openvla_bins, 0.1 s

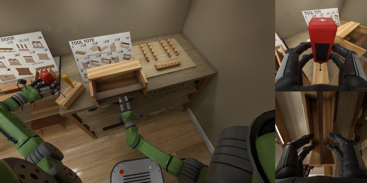R -90 59 792, -30 -79 53, 0 56 83, 36, tips 18 -26 147, 18 26 146, -18 26 146, -18 -26 146. L -477 -47 703, 43 -52 74, 89 38 -25, 35, tips 19 25 146, 18 -25 145, -18 -25 145, -18 26 146. Base. Camera 1557, 0 -56 -83

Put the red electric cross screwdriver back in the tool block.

128 128 128 128 128 128 73 128 128 128 128 128 128 128 128 128 128 128 128 128 130 130 128 128 128 40 128 128 128 128 128 128 128 128 128 128 128 128 128 128 128
